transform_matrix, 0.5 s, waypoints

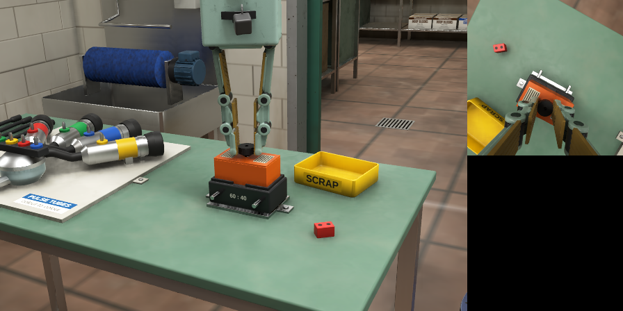R 746 -557 120, 0 0 -100, 34 -94 0, 27. Camera 1541 -139 424, -82 -46 -35, -47 88 -4
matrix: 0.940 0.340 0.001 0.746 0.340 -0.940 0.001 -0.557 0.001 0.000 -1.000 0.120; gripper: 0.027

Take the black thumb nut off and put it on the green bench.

matrix: 0.637 0.770 0.001 0.746 0.770 -0.637 0.001 -0.556 0.001 0.000 -1.000 0.120; gripper: 0.000
